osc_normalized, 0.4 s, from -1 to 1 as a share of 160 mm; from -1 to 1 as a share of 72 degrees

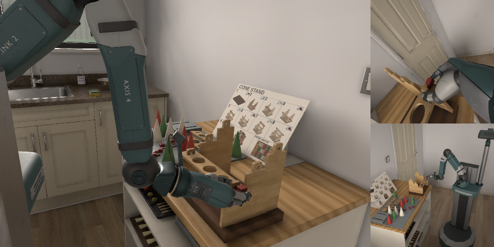R -4 -539 142, 46 -82 -33, -89 -43 -15, 24, tips 15 20 124, 15 74 125, 6 43 74. Base. Camera -490 -259 473, 91 -27 -31, -28 -96 4

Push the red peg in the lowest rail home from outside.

[0.021, 0.008, 0.001, 0.010, -0.020, -0.002, 1.00, 0.014, 0.126, -0.031, 0.016, -0.132, -0.037, 0.002, -0.002, -0.016, 0.000, 0.000, 0.000]
